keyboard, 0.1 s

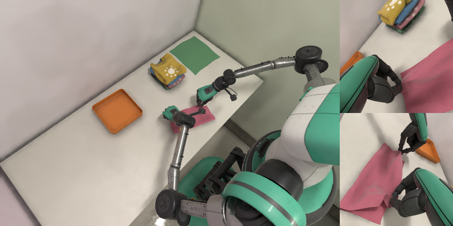R 268 939 554, -1 100 0, -94 -1 -34, 0, tips 15 40 123, 17 54 124, 6 45 63, -10 43 56, -22 42 51. L 107 945 460, 0 100 0, 46 0 -89, 0, tips 14 -42 123, 17 -54 124, 7 -45 63, -10 -43 56, -22 -42 51. Base. Camera 992, 9 88 46, 100 -10 0

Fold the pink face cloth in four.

R> f1
